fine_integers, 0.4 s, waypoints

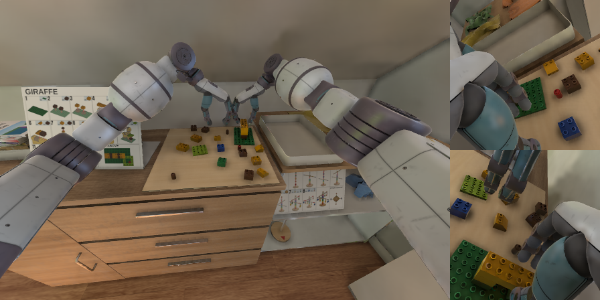R 947 65 937, -2 1 -100, -12 99 1, 39, tips 20 28 153, 31 86 155, 5 87 154. L 823 166 977, -2 0 -100, -37 93 1, 45, tips 21 -25 153, 30 -91 155, 6 -91 154. Base. Camera 261 18 1254, 79 16 -59, 20 -98 0
94676,6481,93707,1815,-31196,-174,3858,2046,2753,15264,3051,8630,15486,539,8671,15424,82344,16627,97711,5923,-30670,-46,4476,2116,-2540,15296,2987,-9056,15519,600,-9058,15431,0,0,0

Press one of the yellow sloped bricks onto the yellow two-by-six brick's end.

88816,1677,100036,-5009,-30921,-181,4454,2143,2603,15361,3005,9040,15437,542,8965,15420,82317,16583,97715,5924,-30672,-55,4456,2126,-2521,15296,2991,-9007,15473,623,-9109,15437,6,9,1
